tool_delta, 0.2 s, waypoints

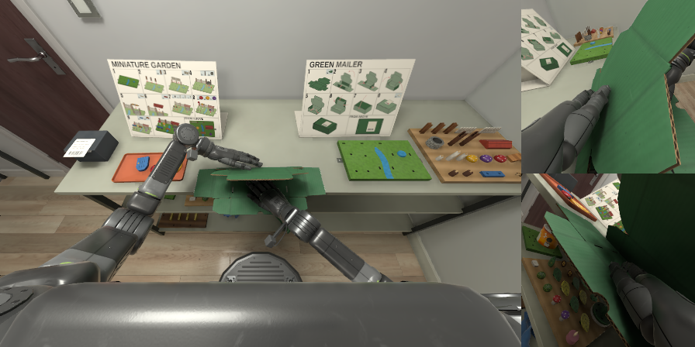R 10 635 274, -22 92 31, -56 -38 74, 31, tips 52 104 76, 27 145 94, 4 156 99, -18 147 96, -40 123 85. L -91 555 349, 23 90 -36, -95 12 -30, 28, tips 59 -103 74, 27 -143 97, 5 -150 106, -17 -145 97, -40 -123 85. Base. Head 0 55. Camera 1382, 0 84 55, 100 0 0

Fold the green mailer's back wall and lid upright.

R499489515504500501485t499499502i499498504m501487512r501493508l500500500 L514510502484494494502t501501502i500500500m500497496r500500500l500500500 B500500500
